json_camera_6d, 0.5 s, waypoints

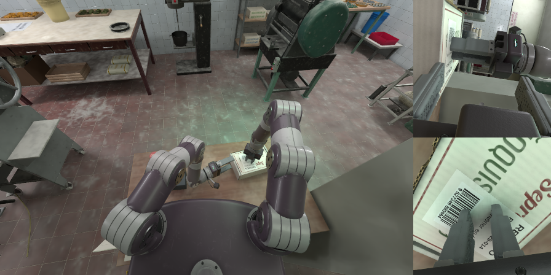R 260 135 924, 1 60 80, 88 37 -29, 24. L 131 143 858, 90 -36 25, 0 -57 -82, 90. Base. Head 0 54. Camera 916, 0 -58 -81
{"right": {"position": [0.260, 0.135, 0.924], "rotation": [0.473, -0.707, 0.526, 0.881, 0.373, -0.291], "gripper": 0.024}, "left": {"position": [0.131, 0.143, 0.858], "rotation": [-0.435, -0.737, 0.518, -0.004, -0.573, -0.819], "gripper": 0.090}, "base": [0.000, 0.000, 0.000], "head": [0.001, 0.949]}

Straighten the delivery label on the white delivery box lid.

{"right": {"position": [0.254, 0.111, 0.928], "rotation": [0.474, -0.708, 0.524, 0.880, 0.376, -0.289], "gripper": 0.024}, "left": {"position": [0.132, 0.143, 0.859], "rotation": [-0.434, -0.737, 0.518, -0.003, -0.574, -0.819], "gripper": 0.090}, "base": [0.000, 0.000, 0.000], "head": [-0.002, 0.949]}
